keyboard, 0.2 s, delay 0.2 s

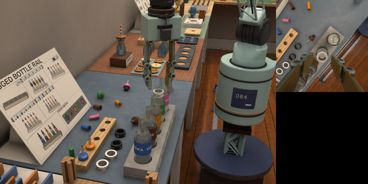R 75 456 1015, -1 100 0, 97 1 26, 61. Base. Camera 665, 0 44 90, 100 0 0

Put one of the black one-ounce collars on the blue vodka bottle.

> a23 r2 s7 q10
